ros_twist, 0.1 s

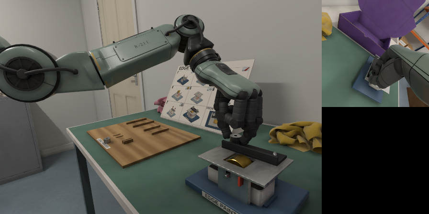R 685 -406 101, -2 1 -100, -15 -99 0, 10, tips 21 36 148, 21 77 150, 8 54 84, -14 50 74. Camera 310 -566 251, 68 70 -20, 71 -70 -7

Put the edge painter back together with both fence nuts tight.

twist: {linear: {x: 0.000, y: -0.001, z: 0.000}, angular: {x: 0.00, y: 0.00, z: 0.00}}
gripper: {position: 0.013}
thumb: {thumb_x: -0.056, thumb_y: 0.013, thumb_z: -0.003}
index: {index_x: 0.047, index_y: -0.010, index_z: 0.000}
middle: {middle_x: 0.000, middle_y: 0.000, middle_z: 0.000}
ring: {ring_x: 0.000, ring_y: 0.000, ring_z: 0.000}
